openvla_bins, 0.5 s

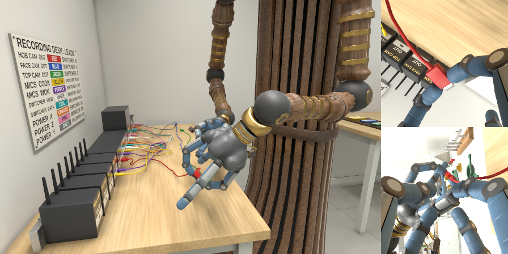R 55 73 754, -35 39 -85, 73 69 2, 38, tips 0 -29 179, 28 0 179, 0 29 179, -29 0 179. L 8 144 635, -65 67 37, 73 69 3, 16, tips 0 18 162, 116 0 177, 0 -18 161, -121 0 176. Base. Camera 436, -3 -97 -25

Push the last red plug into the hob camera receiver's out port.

128 128 128 128 128 128 50 128 128 128 128 128 128 128 128 128 128 128 128 129 112 143 155 153 189 2 128 128 128 128 128 128 128 128 128 128 128 128 128 128 128
